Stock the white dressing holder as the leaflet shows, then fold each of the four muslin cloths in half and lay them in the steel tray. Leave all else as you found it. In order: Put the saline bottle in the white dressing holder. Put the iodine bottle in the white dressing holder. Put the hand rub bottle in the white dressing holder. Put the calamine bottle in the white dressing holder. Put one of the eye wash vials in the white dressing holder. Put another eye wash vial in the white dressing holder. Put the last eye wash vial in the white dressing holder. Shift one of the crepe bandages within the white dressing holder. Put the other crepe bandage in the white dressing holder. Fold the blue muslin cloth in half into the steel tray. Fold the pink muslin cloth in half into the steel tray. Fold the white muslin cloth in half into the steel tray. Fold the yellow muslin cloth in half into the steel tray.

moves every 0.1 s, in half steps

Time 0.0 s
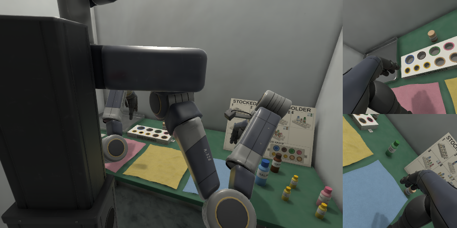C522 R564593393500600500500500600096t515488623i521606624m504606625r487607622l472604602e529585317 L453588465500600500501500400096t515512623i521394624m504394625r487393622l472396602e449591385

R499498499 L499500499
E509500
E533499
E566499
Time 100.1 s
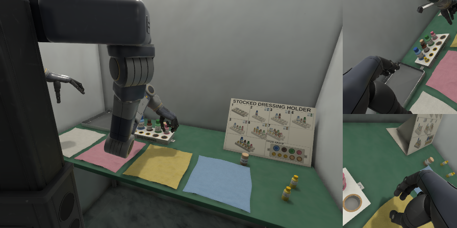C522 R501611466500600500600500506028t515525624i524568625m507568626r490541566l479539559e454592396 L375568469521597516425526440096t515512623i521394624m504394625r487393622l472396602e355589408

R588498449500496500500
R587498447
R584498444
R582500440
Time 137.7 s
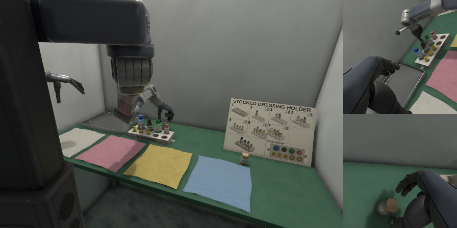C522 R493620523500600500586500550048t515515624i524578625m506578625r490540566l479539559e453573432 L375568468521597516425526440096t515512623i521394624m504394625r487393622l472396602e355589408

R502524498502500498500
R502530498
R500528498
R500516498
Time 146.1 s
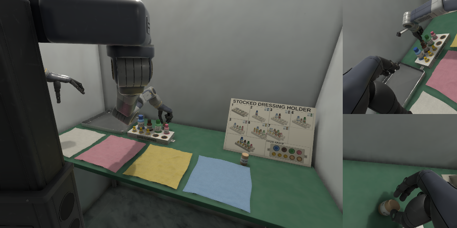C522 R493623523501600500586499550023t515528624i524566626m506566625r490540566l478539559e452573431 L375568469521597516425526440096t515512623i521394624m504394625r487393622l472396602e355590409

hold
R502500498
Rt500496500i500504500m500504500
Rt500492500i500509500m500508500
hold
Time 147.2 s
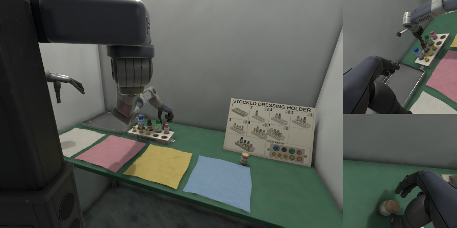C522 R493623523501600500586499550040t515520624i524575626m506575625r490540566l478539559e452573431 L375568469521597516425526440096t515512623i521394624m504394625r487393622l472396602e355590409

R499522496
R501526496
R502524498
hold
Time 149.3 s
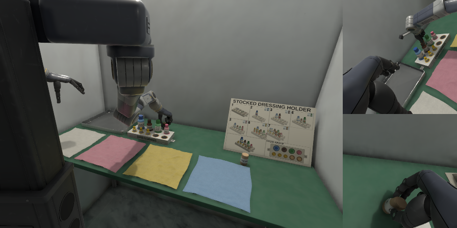C522 R493629523501600501586498550018t515529624i524561625m506564625r490540564l478539558e454575431 L375568469521597516425526440096t515512623i521394624m504394625r487393622l472396602e355590409

Rr500500498
hold
hold
R502490498
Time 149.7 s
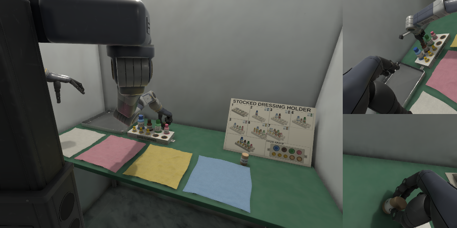C522 R493629523501600501586498550018t515529624i524561625m506563625r490540563l479539557e454575431 L375568469521597516425526440096t515512623i521394624m504394625r487393622l472396602e355590409

R502484498
R500480498
R500480498
R500480498
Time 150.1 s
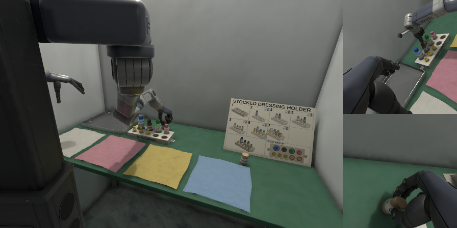C522 R493625523501600501586498550017t515530624i524561625m506563625r490540563l479539557e453574431 L375568469520597516425526440096t515512623i521394624m504394625r487393622l472396602e355590409

R500482498
R502488498
R502494498
hold
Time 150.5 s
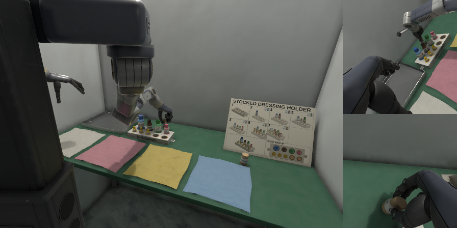C522 R493623523501600501586498550017t515530624i524561625m506563625r490540563l479539557e452574431 L375568469521597516425526440096t515512623i521394624m504394625r487393622l472396602e355590409

hold
R502474498
R502448498
R500436498
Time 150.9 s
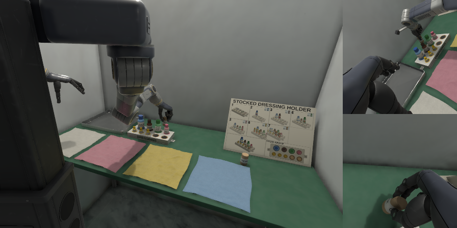C522 R493618523501600501586498550017t515530624i524561625m506563625r490540563l479539557e452573431 L375568469520597516425526440096t515512623i521394624m504394625r487393622l472396602e355590409

R499438496
R500436498
R499438496
R497444484500504500500e483484508
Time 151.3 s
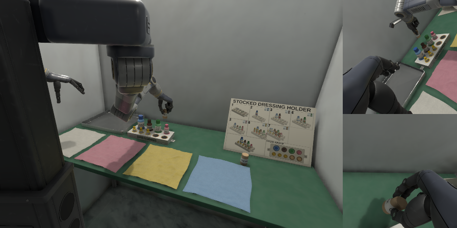C522 R493604522501600501586498550017t515530624i524561625m506563625r490540563l479539557e450570433 L375568469521597516425526440096t515512623i521394624m504394625r487393622l472396602e355590409

R490450471500508500500
R482470451500514500500
R476488433498520500500
R475496428498524500500
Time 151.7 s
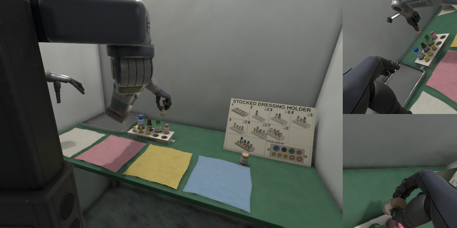C522 R489597513501600501591498541017t515530624i524561625m506563625r490540563l479539557e445572429 L375569469521597516425526440096t515512623i521394624m504394625r487393622l472396602e355589408

R475498428500524498500
R475500428500522498500
R475502428498522500500
R477516435498520500500
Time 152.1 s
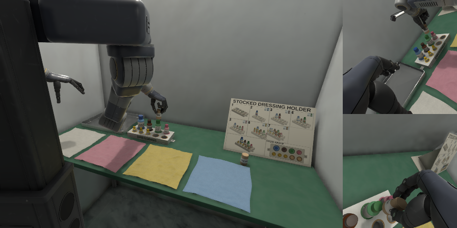C522 R483597497502600501597498525017t515530624i524561625m506563625r490540563l479539557e441578419 L375568469521597516425526440096t515512623i521394624m504394625r487393622l472396602e355589408

R481532449500516500500
R487548466
R492556483
R496554493498502500500
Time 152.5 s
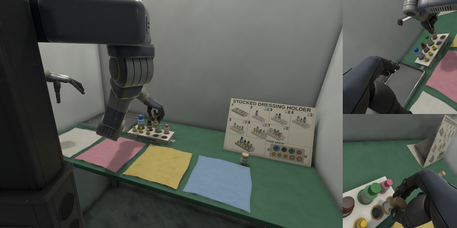C522 R480607490502600501598498518017t515530624i524561625m506563625r490540563l479539557e442583411 L375568468521597516425526440096t515512623i521394624m504394625r487393622l472396602e355589408

R499546496
R500538498
R500532498e498504492
R502528500
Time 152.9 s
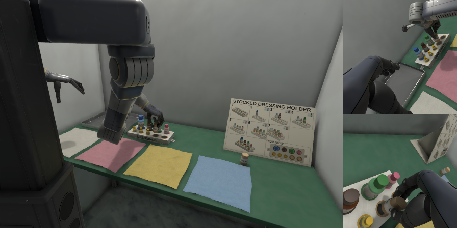C522 R479616489502600500598498517017t515530624i524561625m506563625r490540563l479539557e443585408 L375569469521597516425526440096t515512623i521394624m504394625r487393622l472396602e355590409

R502526500
R502516500
hold
hold
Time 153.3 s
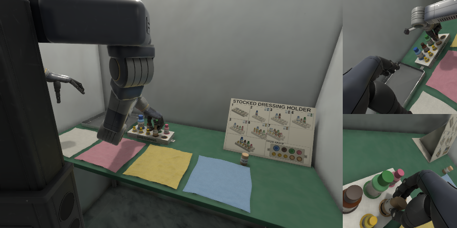C522 R480620490502600500598498517017t515530624i524561625m506563625r490540563l479539557e443585408 L375568469521597516425526440096t515512623i521394624m504394625r487393622l472396602e355590409

hold
hold
R502502498
R502504498
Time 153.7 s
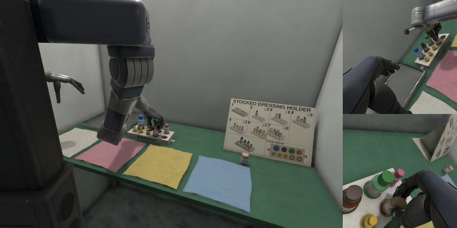C522 R480620490502600500598498517017t515530624i524561625m506563625r490540563l479539557e444585408 L375568469521597516425526440096t515512623i521394624m504394625r487393622l472396602e355590409

R502506498
R500506498
R500506498
R502506498
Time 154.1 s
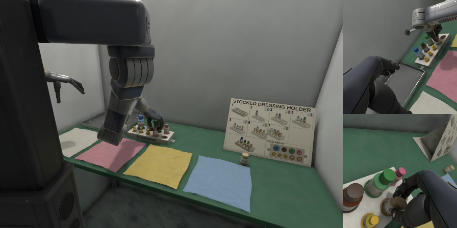C522 R480621490502600500598498517017t515530624i524561625m506563625r490540563l479539557e444586407 L375568469521597516425526440096t515512623i521394624m504394625r487393622l472396602e355590409

R502506498
R502506498
R502506498
R502506498
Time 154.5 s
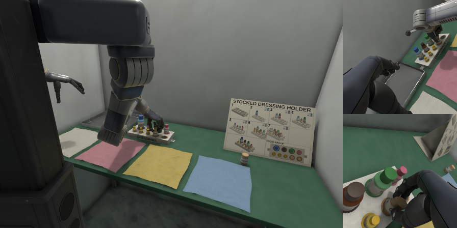C522 R480623490502600500598498517017t515530624i524561625m506563625r490540563l479539557e444586407 L375568469521597516425526440096t515512623i521394624m504394625r487393622l472396602e355590409

hold
hold
hold
R500496498
R502494498
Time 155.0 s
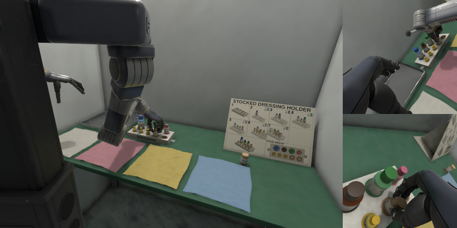C522 R480623489502600500598498517017t515530624i524561625m506563625r490540563l479539557e444586407 L375568469521597516425526440096t515512623i521394624m504394625r487393622l472396602e355590409

R504494497
R504496499
R504498499
R504500497
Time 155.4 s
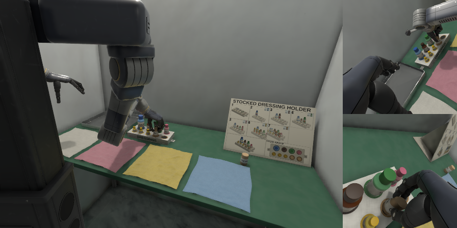C522 R480622490502600500598498517017t515530624i524561625m506563625r490540563l479539557e444586407 L375568469521597516425526440096t515512623i521394624m504394625r487393622l472396602e355590409

R504500497
hold
hold
R500502498
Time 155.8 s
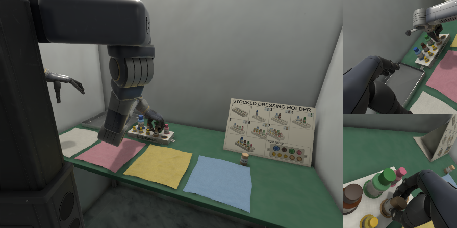C522 R481622489502600500598498517017t515530624i524561625m506563625r490540563l479539557e444586407 L375568469521597516425526440096t515512623i521394624m504394625r487393622l472396602e355590409

R500504498
R500506498
R502506498
hold
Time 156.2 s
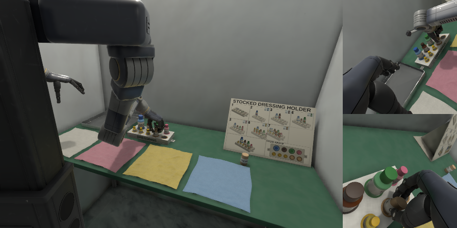C522 R480624489502600500598498517017t515530624i524561625m506563625r490540563l479539557e445586407 L375568469521597516425526440096t515512623i521394624m504394625r487393622l472396602e355590409

hold
hold
R498502498
R498504498
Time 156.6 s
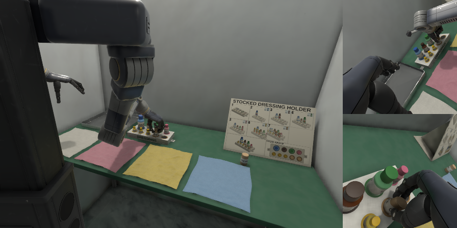C522 R480624489502600500598498517017t515530624i524561625m506563625r490540563l479539557e445586407 L375568469521597516425526440096t515512623i521394624m504394625r487393622l472396602e355590409

R498504498
R498504500
R500504500
R500504498
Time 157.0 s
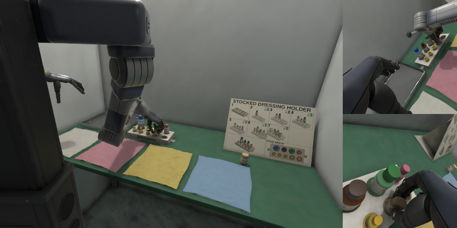C522 R480625490502600500598498517017t515530624i524561625m506563625r490540563l479539557e445586407 L375568469521597516425526440096t515512623i521394624m504394625r487393622l472396602e355590409

R500506498
R500506498
R502504498
R502504498
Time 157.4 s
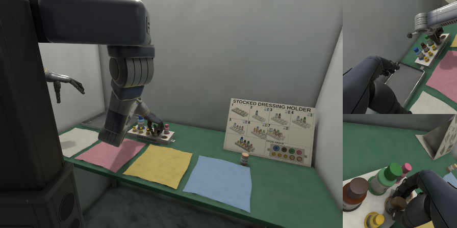C522 R480627490502600500598498517017t515530624i524561625m506563625r490540563l479539557e445586406 L375568469521597516425526440096t515512623i521394624m504394625r487393622l472396602e355590409

R502506498
hold
R500502498
hold
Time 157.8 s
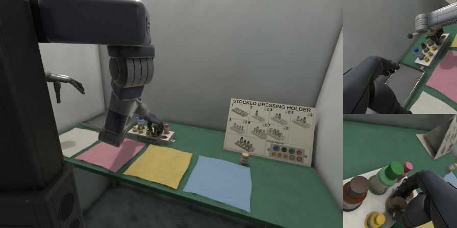C522 R480628490502600500598498517017t515530624i524561625m506563625r490540563l479539557e445587406 L375568469521597516425526440096t515512623i521394624m504394625r487393622l472396602e355590409

hold
hold
Rt500501500i499500500m499500500
Rt500497500i500505500m500504500r500500501l500500501
Rt500493500i500510500m500508500r500500502l500500502
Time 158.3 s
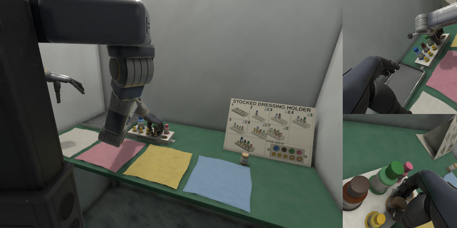C522 R480628490502600500598498517019t515529624i523562625m506564625r490540563l479539557e445587406 L375568469521597516425526440096t515512623i521394624m504394625r487393622l472396602e355590409

Rt500492500i500510500m500509500
Ri500507500r500500502l500500502
hold
Rr500500501
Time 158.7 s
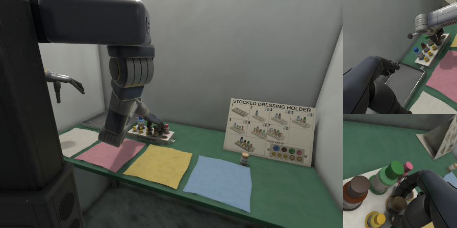C522 R480628490502600500598498517037t514521624i524573625m506573625r490540566l479539560e445587406 L375568469521597516425526440096t515512623i521394624m504394625r487393622l472396602e355590409

hold
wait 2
R502478498
R503458495
R508452490500498500500
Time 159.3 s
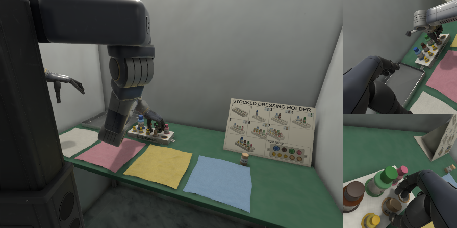C522 R480622489502600500598498517037t514521624i524573625m506573625r490540566l479539560e445586407 L375568469521597516425526440096t515512623i521394624m504394625r487393622l472396602e355590409

R518454480500496500500
R539460459500492500500
R550470445500490500500
R537484460
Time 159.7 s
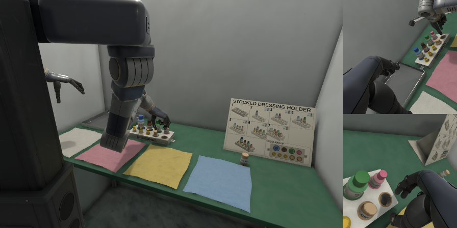C522 R488614481502600500597498523037t515521624i524573625m506573625r490540566l479539560e448589401 L375568468521597516425526440096t515512623i521394624m504394625r487393622l472396602e355590409

R513494485500498500500
hold
hold
hold
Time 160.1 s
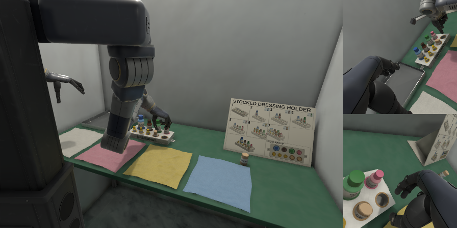C522 R488614480502600500597498523037t515521624i524573625m506573625r490540566l479539560e449590400 L375569469521597516425526440096t515512623i521394624m504394625r487393622l472396602e355590409

R534494475500496500500t500495500i500505500m500504500
R568490451500492502500
R586492450500492502500
R589498457500494500500i500501500e523508481
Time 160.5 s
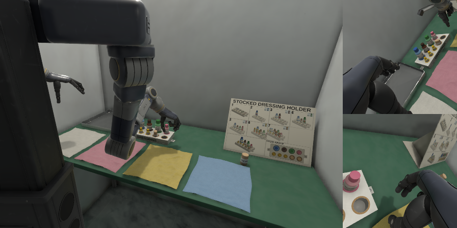C522 R503613472501600500596499528046t514516624i524578625m506577625r490540566l479539560e455593395 L375568468521597516424526440096t515512623i521394624m504394625r487393622l472396602e355590409

R590500461500496500500
R588500462500496500500
R588500462500496498500
R588500462502496498500
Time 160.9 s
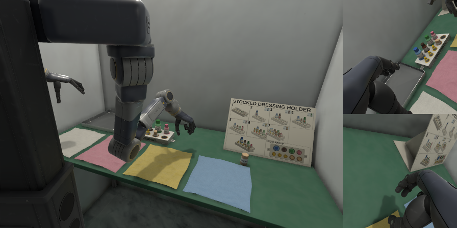C522 R522613464502600500595498531046t514516624i524578625m506577625r490540566l479539560e459594393 L375569469521597516425526440096t515512623i521394624m504394625r487393622l472396602e355589409

R588498462502496500500
R588498462500496500500
R588500462500496500500
R588500462502496498500
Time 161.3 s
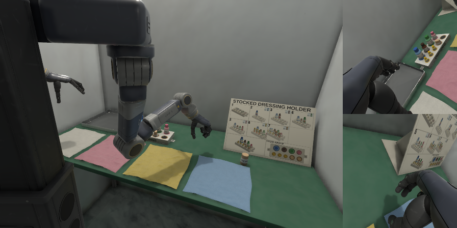C522 R542613455501600500594499534046t514516624i524578625m506577625r490540566l479539560e461593399 L375568469521597516425526440096t515512623i521394624m504394625r487393622l472396602e355589408

R588500462502496498500
R586500460500494500500
R586498462
R588498462500496498500
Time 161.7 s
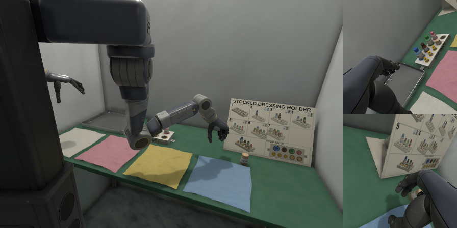C522 R561613447501600500593499537046t514516624i524578625m506577625r490540566l479539560e468590410 L375568469521597516425526440096t515512623i521394624m504394625r487393622l472396602e355589408

R588500462500496498500
R588500460500496498500e560474545
R588498460502496498500e567472539
R584500462502496498500
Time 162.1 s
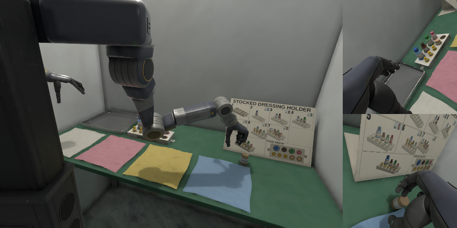C522 R581614439501600501591498541046t514516624i524578625m506577625r490540566l479539560e482584420 L375569469520597516425526440096t515512623i521394624m504394625r487393622l472396602e355590409

R573508469500496498500
R560516473
R541524483
R523526491
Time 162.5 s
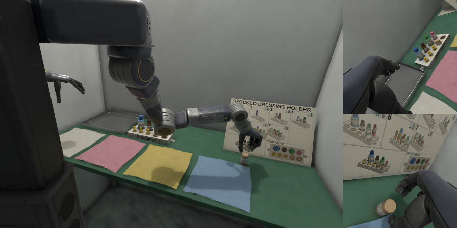C522 R593618435501600500591499542046t514516624i524578625m506577625r490540566l479539560e494580421 L375568468520597516424526440096t515512623i521394624m504394625r487393622l472396602e355590409

R507516496
R500504498
R498500498500498500500
R498498498
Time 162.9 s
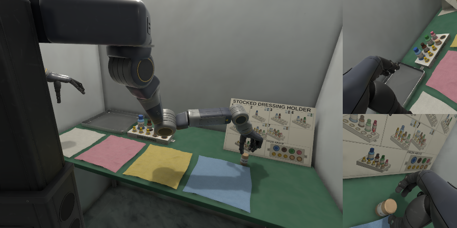C522 R594620434502600500590498543046t514516624i524578625m506577625r490540566l479539560e494580421 L375568469520597516424526440096t515512623i521394624m504394625r487393622l472396602e355590409

hold
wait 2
R496498499
hold
R496498499
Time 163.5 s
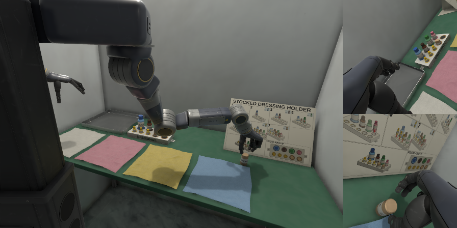C522 R593620435502600500590498543046t514516624i524578625m506577625r490540566l479539560e494581421 L375568469520597516424526440096t515512623i521394624m504394625r487393622l472396602e355590409

hold
hold
hold
R500510498
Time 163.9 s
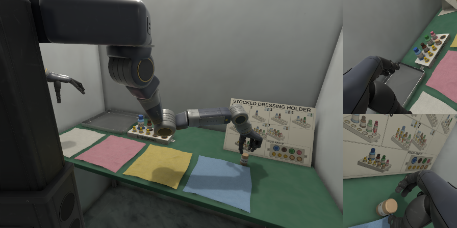C522 R593620435502600500590498543046t514516624i524578625m506577625r490540566l479539560e494581421 L375568469520597516424526440096t515512623i521394624m504394625r487393622l472396602e355590409

R500522498
R499526496
R500524498
R498524498
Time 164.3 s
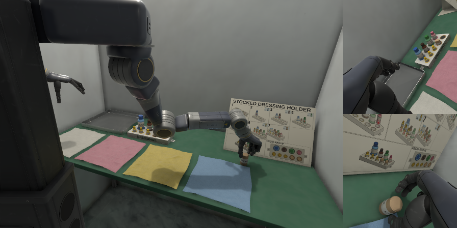C522 R593626435501600500590499543046t514516624i524578625m506577625r490540566l479539560e494582419 L375568469520597516424526440096t515512623i521394624m504394625r487393622l472396602e355590409

R498522498
R500514498
hold
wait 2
Rt501508500i500492500m500492500
